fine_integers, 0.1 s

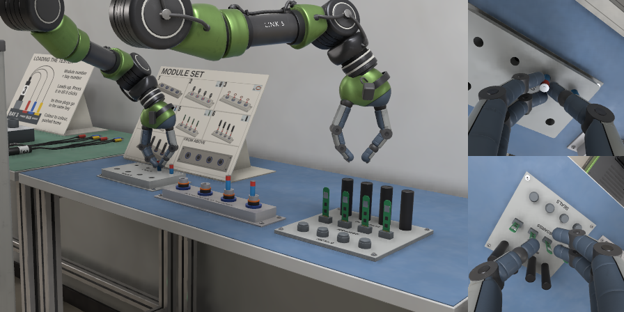R 473 -384 168, -9 1 -100, -65 75 7, 15, tips 0 -16 145, 12 16 147, -12 16 147. L 537 236 47, 1 0 -100, 43 -90 0, 0, tips 0 9 145, 12 -11 148, -12 -4 145. Base. Camera -533 -1002 388, 72 66 -20, 68 -73 2
47292,-38435,16789,10723,-28684,-653,1513,0,-1637,14546,1152,1579,14669,-1151,1593,14691,53672,23578,4733,30632,6916,115,0,0,897,14550,1152,-1055,14792,-1151,-448,14479,0,0,0

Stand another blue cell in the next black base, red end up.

47288,-38448,16788,10723,-28684,-650,1469,0,-1579,14499,1151,1566,14674,-1152,1509,14610,53613,23477,6979,30628,6916,106,0,0,276,14244,1152,-137,14463,-1152,-449,14472,15,9,1
